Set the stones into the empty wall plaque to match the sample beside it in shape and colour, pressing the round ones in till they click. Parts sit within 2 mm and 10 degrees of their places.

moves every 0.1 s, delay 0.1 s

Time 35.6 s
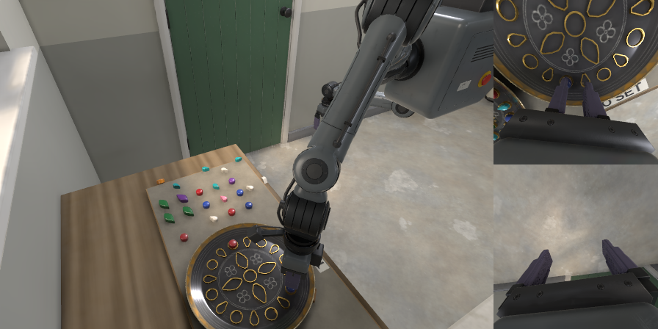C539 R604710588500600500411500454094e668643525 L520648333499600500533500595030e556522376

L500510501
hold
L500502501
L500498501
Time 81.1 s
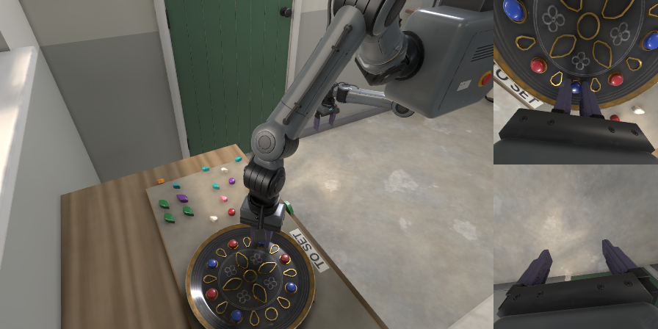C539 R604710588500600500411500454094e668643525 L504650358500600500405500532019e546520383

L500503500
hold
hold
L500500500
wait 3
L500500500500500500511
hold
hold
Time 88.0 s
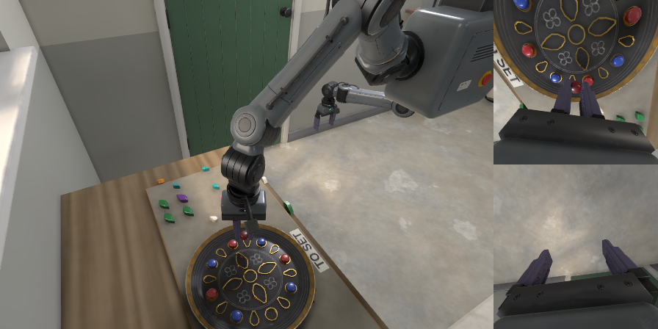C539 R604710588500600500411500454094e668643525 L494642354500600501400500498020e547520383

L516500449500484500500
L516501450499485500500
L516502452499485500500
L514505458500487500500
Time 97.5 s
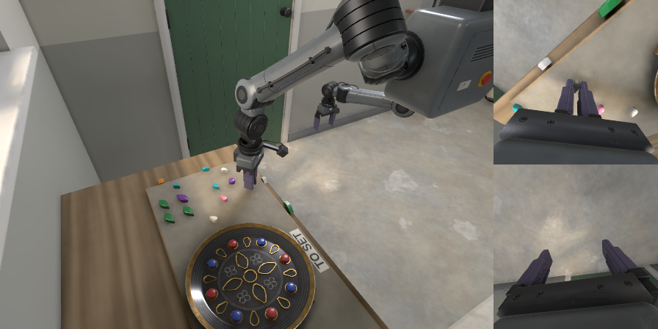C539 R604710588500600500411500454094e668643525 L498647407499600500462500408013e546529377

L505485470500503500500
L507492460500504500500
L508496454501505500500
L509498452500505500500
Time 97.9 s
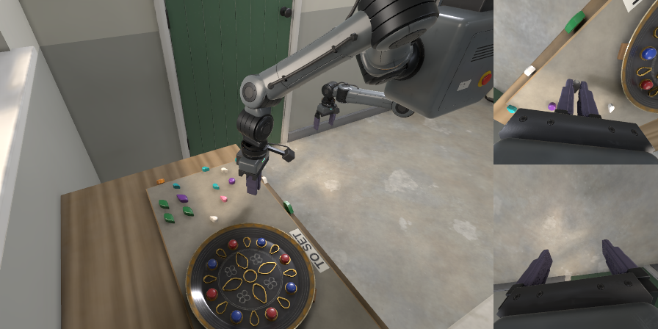C539 R603710588500600500411500454094e668643525 L500642395499600500458500409013e555524375

L509500452500505500500e512492500
L509501451500505500500e501485510
L509500451500505500500e496485513
L508499451499505500500e497492508
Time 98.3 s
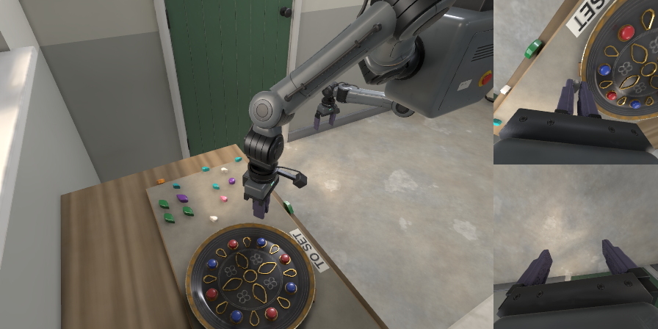C539 R604710588500600500411500454094e668643525 L505642371500600501450500414013e560519376

L508500451499505500500e492495507
L509500451500505500500e485496510
L509500451500505500500e482499510
L509500451500505500500e488507501
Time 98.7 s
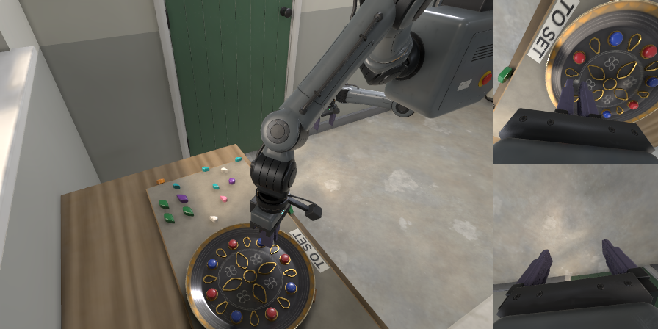C539 R604710588500600500411500454094e668643525 L509642349500600500443500418013e556516380

L509500452500505500500e495513492
L509502455500505500500
L507505461499504501500
L505509469499504501500
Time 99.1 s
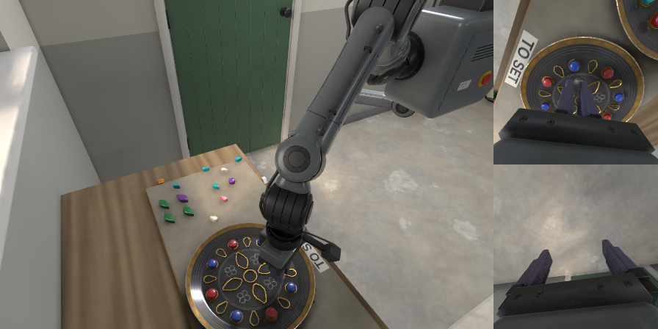C539 R604710588500600500411500454094e668643525 L513642329500600501437501422013e553521378

L504510478
L502509488500502500500
L501506495
hold
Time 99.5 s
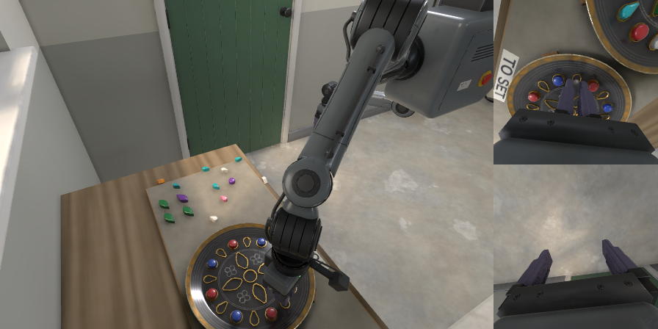C539 R604710588500600500411500454094e668643525 L514646321500600501434500425013e552528374

hold
hold
L499505500500500500493
L499509500500500500493
L500510500500500500493
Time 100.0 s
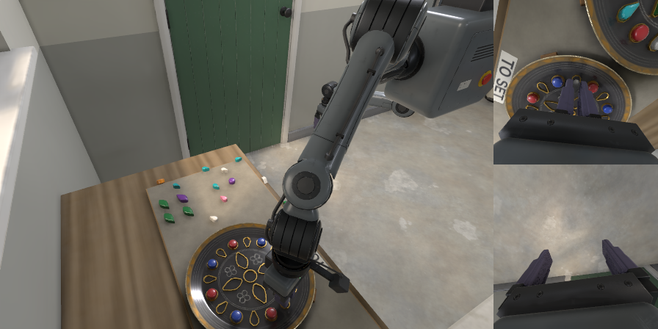C539 R604710588500600500411500454094e668643525 L514646321500600500434500425013e552529374

L500508499
L500507500
L500506500
L500502500
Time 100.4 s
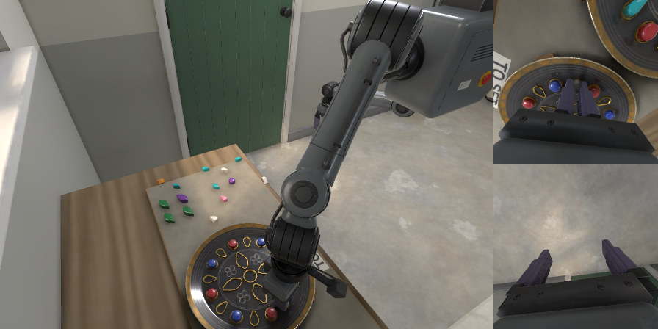C539 R604710588500600500411500454094e668643525 L514651321500600501434500425013e551532372

hold
L500501500
hold
hold
L500501500500500500510
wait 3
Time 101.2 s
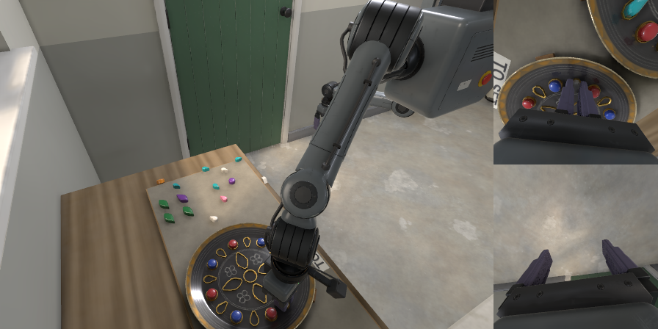C539 R603710588500600500411500454094e668643525 L514651320500600501434500425013e551532372

hold
hold
L500496501
L500489501
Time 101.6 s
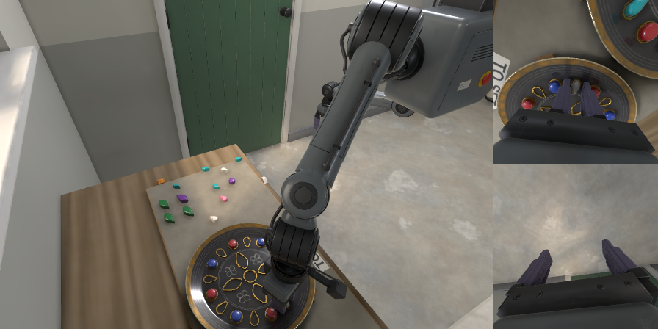C539 R604710588500600500411500454094e668643525 L514651321500600501434500425023e551532372

L498484505
L493482514500499500500
L487486526
L482491537500499500500
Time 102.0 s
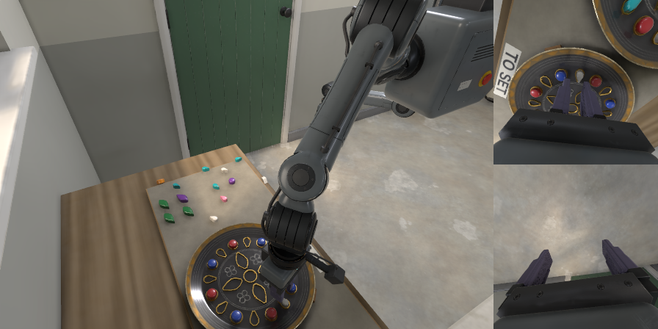C539 R604710588500600500411500454094e668643525 L512644325499600500434500424023e552527375

L479496545
L478499548500499500500
L477500548
L477500549500499500500
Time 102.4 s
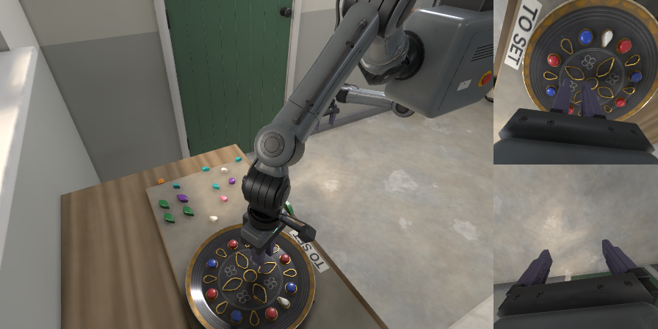C539 R604710588500600500411500454094e668643525 L503642345499600500436500424023e550520381

L477500550
L477500550501499500500
L477500549501498500500
L477500549
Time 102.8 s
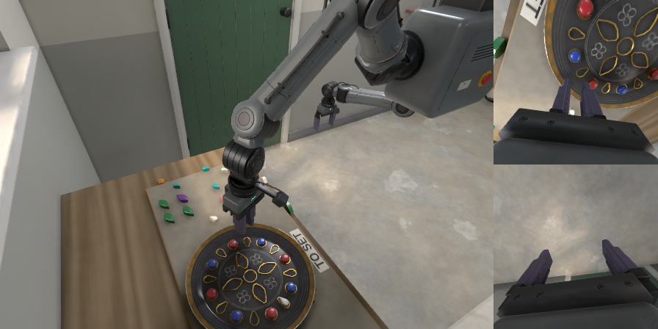C539 R604710588500600500411500454094e668643525 L492642366499600500437500422023e546518386

L477500549500499500500
L477500549
L477500548500499500500
L477500547
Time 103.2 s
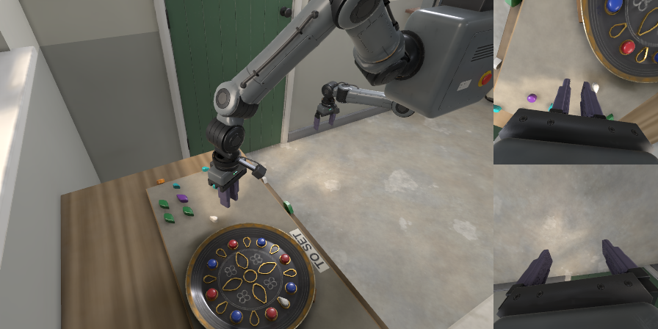C539 R604710588500600500411500454094e668643525 L483642385499600500438500422023e539518390

L479502543500499500500
L482505537
L487507528
L492508519500499500500
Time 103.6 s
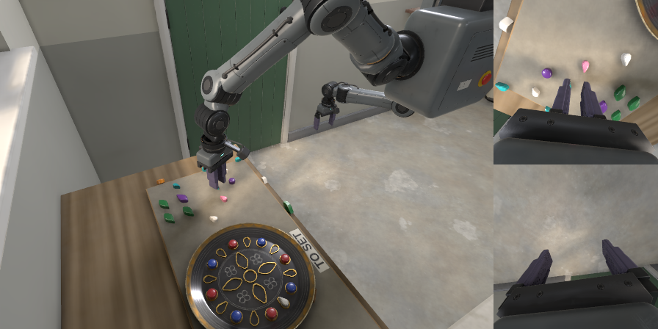C539 R603710588500600500411500454094e668643525 L474643404500600500439500421023e532522394

L495506510
hold
hold
hold
L501507500500501500500
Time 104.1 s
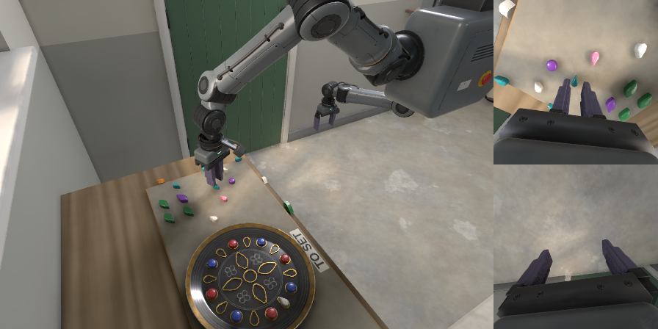C539 R604710588500600500411500454094e668643525 L472646409500600500440500420023e528525396

L501514501
L501514501500501500500
L500510500
hold
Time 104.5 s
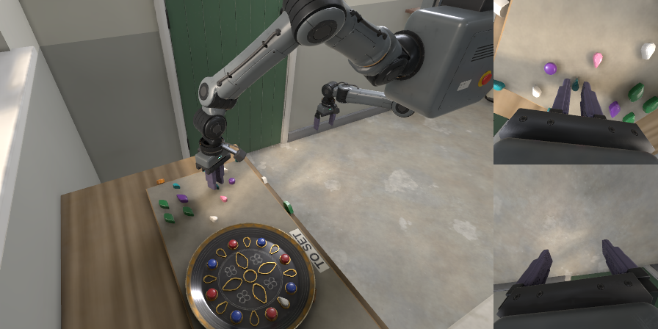C539 R604710588500600500411500454094e668643525 L472650410500600500439500421023e527528396

hold
hold
L500500500
L500500500500500500488
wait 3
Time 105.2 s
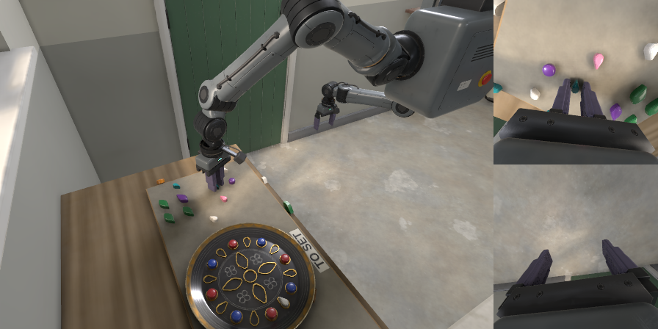C539 R604710588500600500411500454094e668643525 L472651410500600500439500421023e526529396

hold
hold
L500499500
L500493500
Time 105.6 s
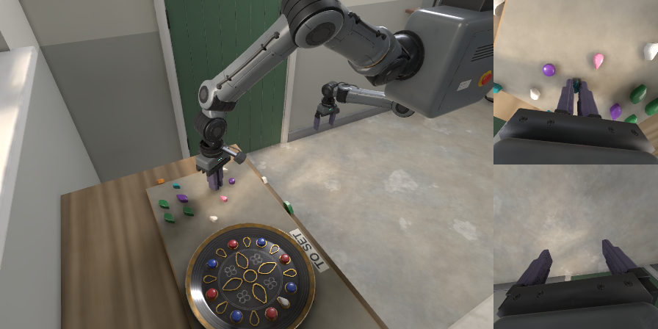C539 R604710588500600500411500454094e668643525 L472651410500600500439500421013e526529396

L501486498500501500500
L504481492500505500500
L508481484500510500500
L512486472500515500500e515481500
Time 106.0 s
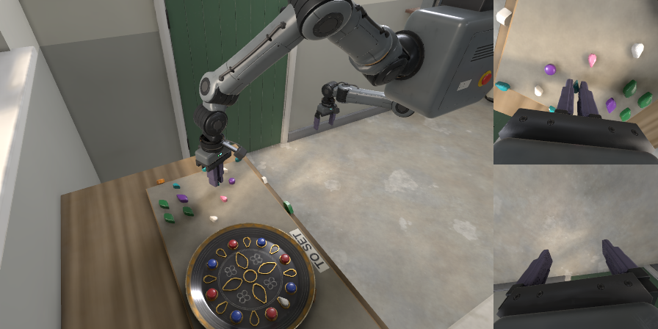C539 R603710588500600500411500454094e668643525 L473645407499600500435499424013e529525395

L517491463501518499500e516483499
L520496457501519499500e515487497
L520499455500520500500
L520500454500520500500
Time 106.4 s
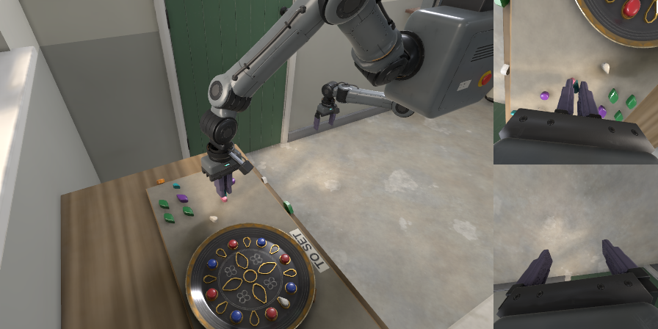C539 R604710588500600500411500454094e668643525 L481641391500600501417500445013e536518395

L521500455500520500500
L521500455500520500500
L520501457500519500500
L517505463500517500500
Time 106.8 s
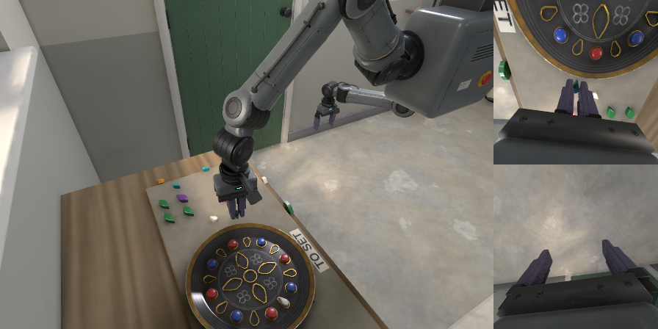C539 R604710588500600500411500454094e668643525 L490642371500600501404500473013e540515393

L513508470499514501500
L509510480499510501500
L505509488500507500500
L503505495
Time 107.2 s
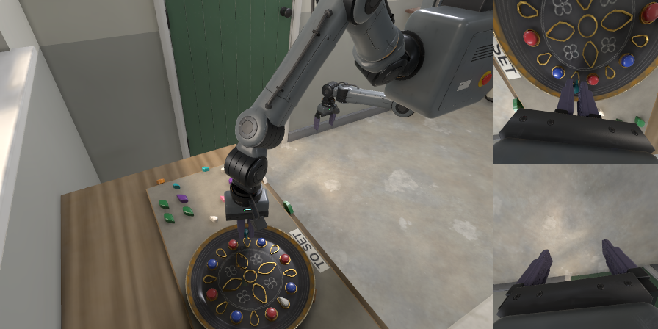C539 R604710588500600500411500454094e668643525 L495645359499600500400499492013e540517390

L501502499
hold
hold
L499505500499500500493
L499510500500500500493
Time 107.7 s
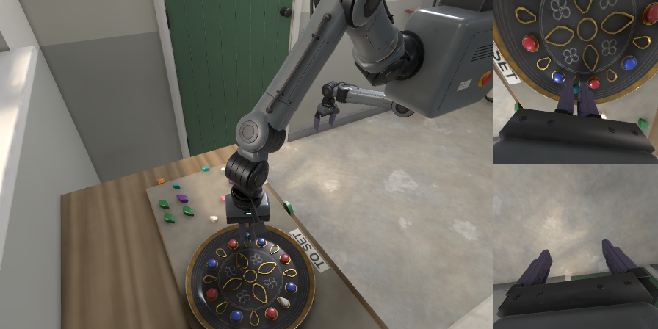C539 R604710588500600500411500454094e668643525 L495646359500600500400500493013e540519390

L500510500500500500493
L500507500
L500507501
L499506500
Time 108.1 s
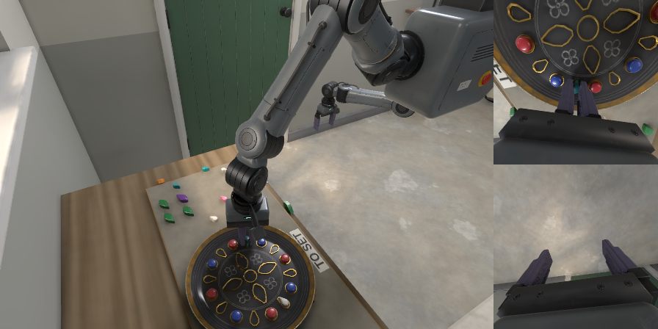C539 R604710588500600500411500454094e668643525 L495650359500600500400500494013e538521389

L500502500
L500501500
hold
hold
L500501500500500500510
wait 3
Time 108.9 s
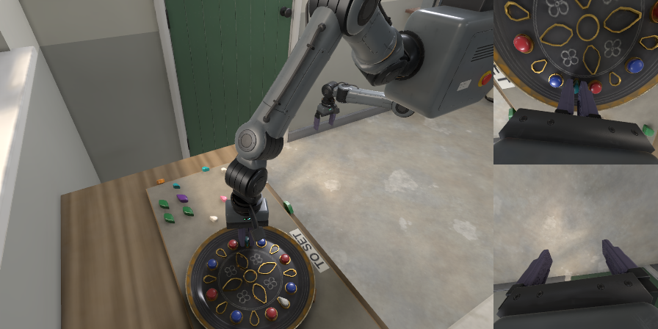C539 R604710588500600500411500454094e668643525 L495651359500600500400500493013e538522389

hold
hold
L500496500
L500489500
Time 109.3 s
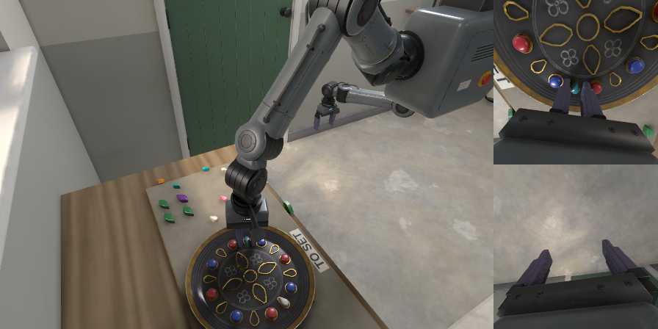C539 R604710588500600500411500454094e668643525 L495651359500600500400500493023e537522389

L500483505500503500500
L499482516500509500500
L498486529500514500500
L497492541500518500500
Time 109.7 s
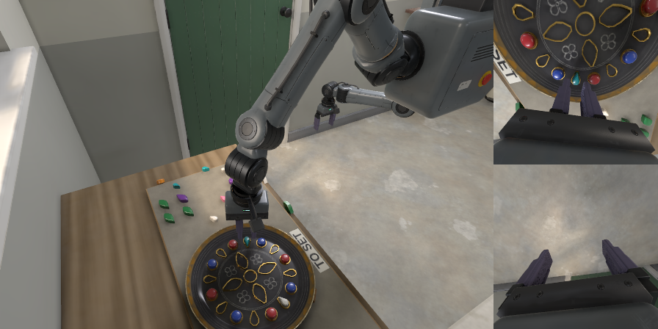C539 R604710587500600500411500454094e668643525 L495645362500600500400500500023e539517392

L497496548500520500500
L497499551501522500500
L496499552501523500500
L496500553500522500500
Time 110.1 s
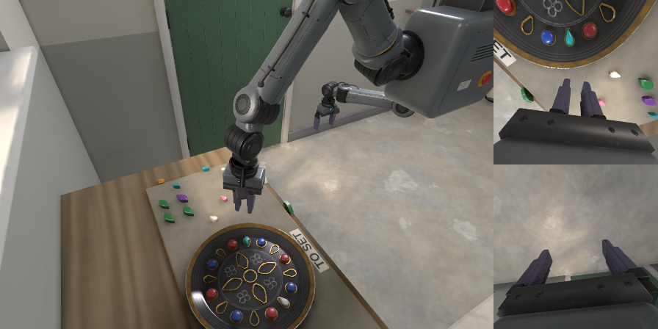C539 R604710588500600500411500454094e668643525 L494642379499600500403499525023e538511400

L496500554500522500500
L496500553500523500500e491495522
L496500553500523500500e490496523
L496500553500522500500
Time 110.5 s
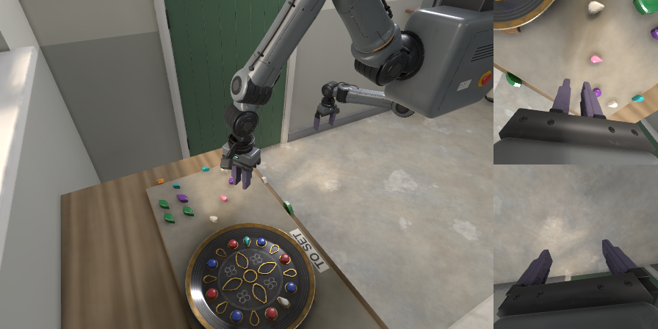C539 R604710588500600500411500454094e668643525 L492642405499600500420499560023e535508409

L496500552500522500500
L497501551500522499500e491504511
L497502547500520499500e490508504
L497504540501517500500
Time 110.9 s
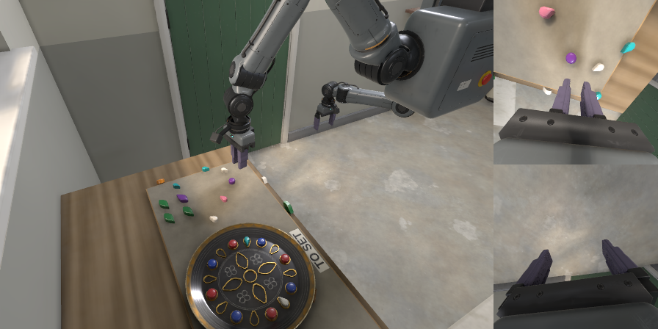C539 R604710588500600500411500454094e668643525 L490642425499600500442500581023e531508416

L497506530501513500500
L498508520500509500500
L499506511500506500500
L500503504
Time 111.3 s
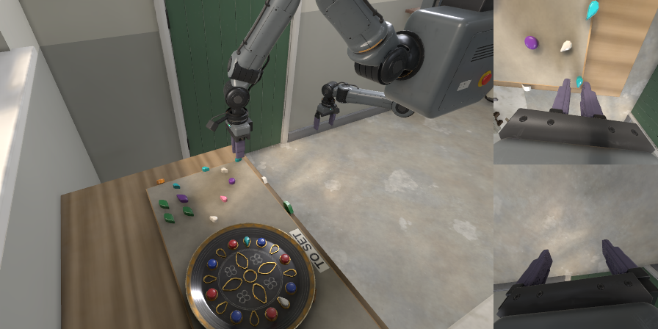C539 R604710588500600500411500454094e668643525 L489644441500600500463500593023e526512420

hold
hold
hold
L500507500
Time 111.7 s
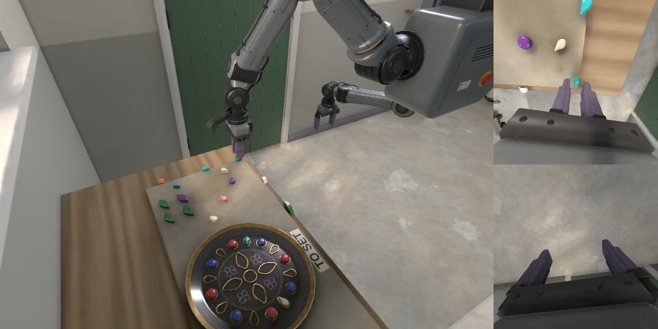C539 R604710588500600500411500454094e668643525 L489646443500600500466500594023e525512420

L499514500
L499513500
L500509500
L500505500
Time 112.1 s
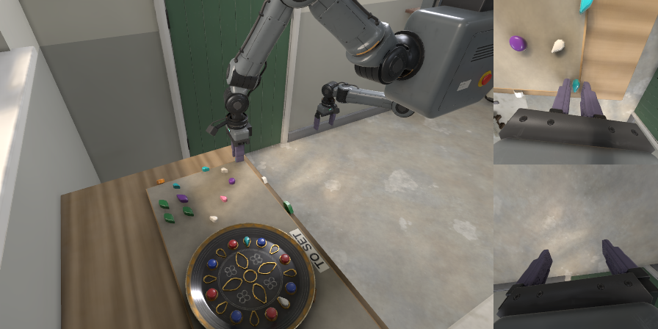C539 R604710588500600500411500454094e668643525 L488650443500600500466500594023e522516420

hold
hold
L500500500500500501488
hold
hold
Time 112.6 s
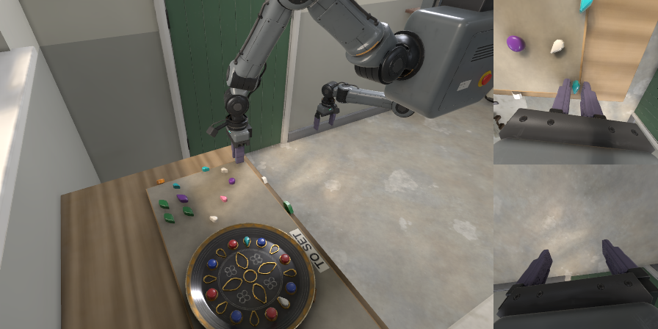C539 R604710588500600500411500454094e668643525 L488651443500600500466500594023e522516420

hold
hold
hold
L500499500
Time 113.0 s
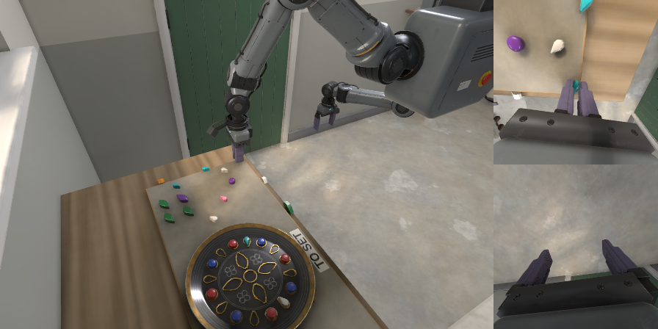C539 R604710588500600500411500454094e668643525 L488651443499600500466499594013e522516420

L500493500
L500486498
L499481490500501500500
L497480480500502499500
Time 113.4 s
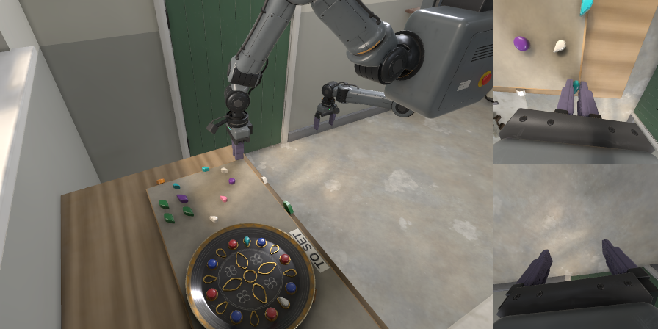C539 R604710588500600500411500454094e668643525 L488647442499600500466499594013e524514419

L495484467500503500500
L493491456500503500500e511491493
L493497449500503500500e507497493
L492499446500504500500
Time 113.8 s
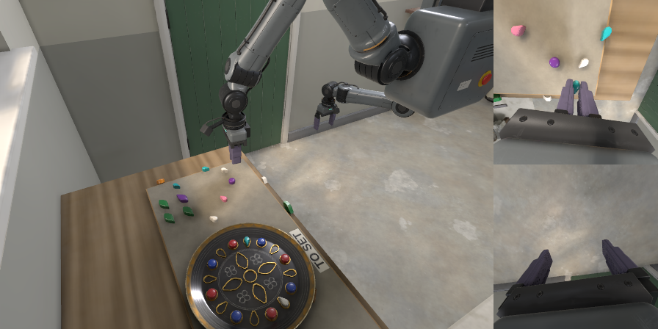C539 R604710588500600500411500454094e668643525 L487642429500600500470500595013e530509417

L492500446500504500500
L492500446500504500500
L492500446500504500500
L492500446499504500500
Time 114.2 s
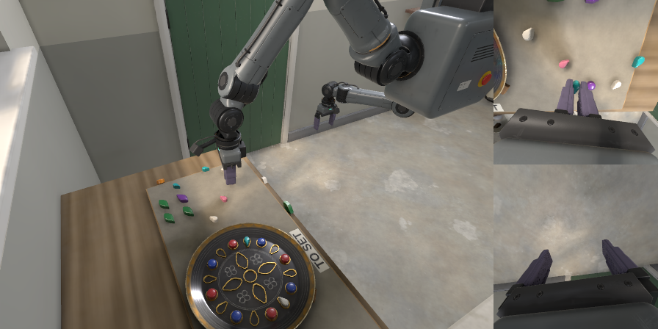C539 R604710588500600500411500454094e668643525 L483641402500600501476499597013e531510412

L493501446499504500500
L493500446500504500500
L492500445500504500500
L492500445500504501500
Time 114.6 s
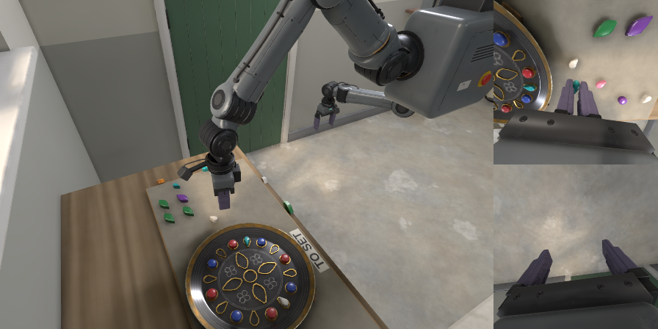C539 R604710588500600500411500454094e668643525 L479641379500600501482500598013e530515406

L492500446500504501500
L493500446499503500500
L493501447499503500500
L492502450500504500500
